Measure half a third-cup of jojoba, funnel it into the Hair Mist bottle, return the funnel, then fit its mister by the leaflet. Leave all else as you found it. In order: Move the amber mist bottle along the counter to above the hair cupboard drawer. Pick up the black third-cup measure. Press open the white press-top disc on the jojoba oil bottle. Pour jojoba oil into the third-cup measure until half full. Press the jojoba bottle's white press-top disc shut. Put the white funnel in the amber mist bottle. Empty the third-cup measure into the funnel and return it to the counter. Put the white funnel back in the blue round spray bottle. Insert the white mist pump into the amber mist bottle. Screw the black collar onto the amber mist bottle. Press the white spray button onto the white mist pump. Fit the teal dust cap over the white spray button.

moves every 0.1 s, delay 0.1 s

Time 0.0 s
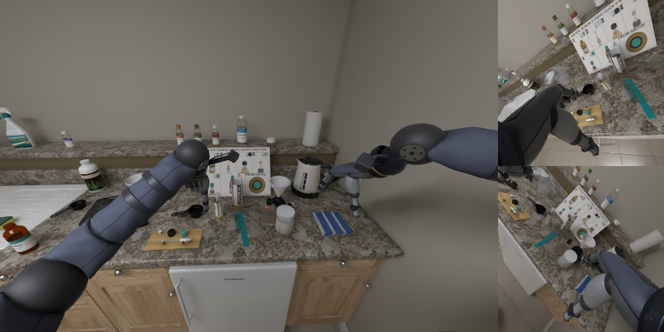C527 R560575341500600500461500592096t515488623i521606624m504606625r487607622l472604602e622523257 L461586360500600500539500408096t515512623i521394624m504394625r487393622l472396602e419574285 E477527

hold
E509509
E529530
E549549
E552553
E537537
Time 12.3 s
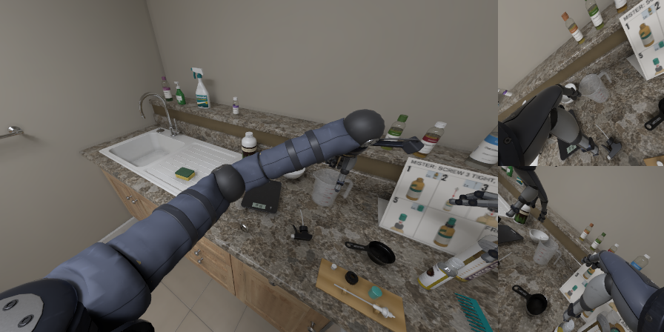C536 R622582302494591542507459591096t515488623i521606624m504606625r487607622l472604602e629555177 L568582348500600500463500407096t515512623i523394624m506394625r490460566l479461560e488569325 E522536

R499500501 L499499500 B500500440
B500500446
L498500501 B500500452
B500500458
B500500465
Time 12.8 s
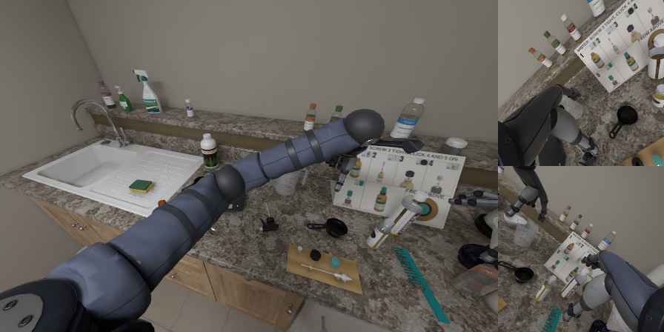C536 R622582303494591542507459591096t515488623i521606624m504606625r487607622l472604602e630556179 L568582348500600500463500407096t515512623i523394624m506394625r490460566l479461560e487569325 E522536

R498499501 B500500473
B500500480
L499500501 B500500488
R499500501 L498500501 B500500495
hold
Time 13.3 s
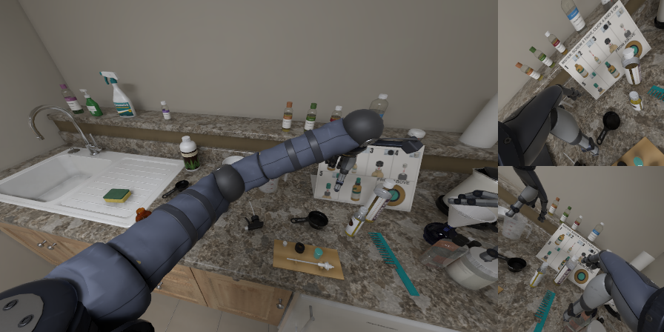C536 R622582303494591542507459591096t515488623i521606624m504606625r487607622l472604602e631556181 L567582348500600500463500407096t515512623i523394624m506394625r490460566l479461560e485570325 E522536

R499500501
hold
hold
E502502
E516512
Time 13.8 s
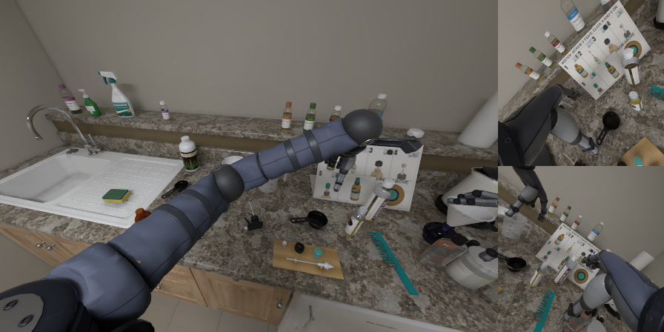C536 R622582303494591541507459591096t515488623i521606624m504606625r487607622l472604602e631556181 L567582348500600500463500407096t515512623i523394624m506394625r490460566l479461560e485570325 E522536

E536527
E549537
E543532
hold
hold
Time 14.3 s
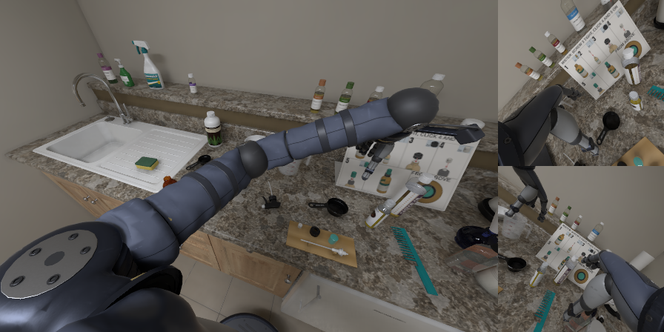C544 R633579282502591542523459588096t515488623i521606624m504606625r487607622l472604602e622553161 L587579336500600500448500415096t515512623i523394624m506394625r490460566l479461560e502567327 E532543

hold
hold
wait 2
L497500500t500499500i500502500m500501500
L486501503500501500500t500491501i500512501m500509500e486498511
L473503506499502499500t500488501i500515501m500512500e470494522
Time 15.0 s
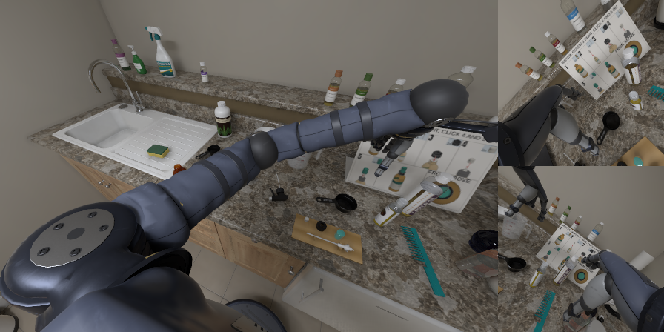C545 R635578277503591542526459587096t515488623i521606624m504606625r487607622l472604602e619552156 L591579333500600500444500417096t515512623i523395624m506394625r490460566l479461560e505566327 E534545

L460504509499502498500t500486501i501513500m500512500e457491528
L451505510498502499500t500489500i501512500m500512500e447495528
L447506511498503499500t500488500i500505500m500512500e447505522
L447507510498503499500t500494500i500505500m500505500e447513516
L447507510498503499500t500495500m500505500e444513512
